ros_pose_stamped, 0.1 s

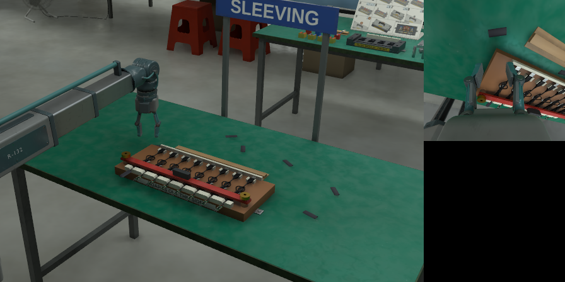R 679 416 85, 0 -1 -100, 87 -50 0, 47. Base. Camera 186 -1218 903, 37 81 -45, 91 -41 1
pose: {position: {x: 0.6793, y: 0.4159, z: 0.0846}, orientation: {x: 0.866, y: 0.501, z: -0.003, w: 0.002}}
gripper: {position: 0.0472}
base: {forward: 0.0000, left: 0.0000, turn_left: 0.000}

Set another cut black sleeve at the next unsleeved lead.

pose: {position: {x: 0.7117, y: 0.4548, z: 0.0482}, orientation: {x: 0.838, y: 0.545, z: -0.001, w: -0.002}}
